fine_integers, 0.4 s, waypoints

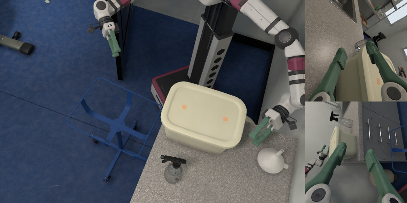R 553 139 1090, 3 93 -36, 7 -37 -93, 42. L 213 741 1094, 91 31 -29, 39 -31 87, 42. Camera 792 973 2144, -23 -44 -87, -91 41 4
55317,13926,109030,-19431,-484,-801,4234,21329,74120,109358,16428,14727,14995,4246

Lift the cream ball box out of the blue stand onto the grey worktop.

55347,13906,109012,-19459,-471,-811,4234,19986,74852,111958,16330,14934,15112,4246
